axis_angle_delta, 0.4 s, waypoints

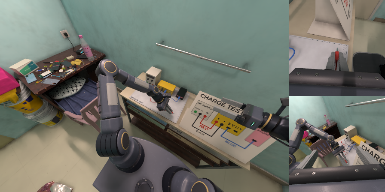R 404 -155 1074, 32 91 -27, 87 -40 -30, 110. L 447 28 782, 1 -73 -69, -100 -1 0, 10. Base. Camera 38 35 1436, 54 29 -79, 47 -88 0

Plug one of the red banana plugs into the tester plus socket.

right position: 0.1 0.0 0.0; rotation: -0.61 -0.64 -0.47 0.1
left position: 4.6 5.7 1.8; rotation: -0.01 -0.01 1.00 25.1; gripper: 0.0
base: 0.0 0.0 0.0
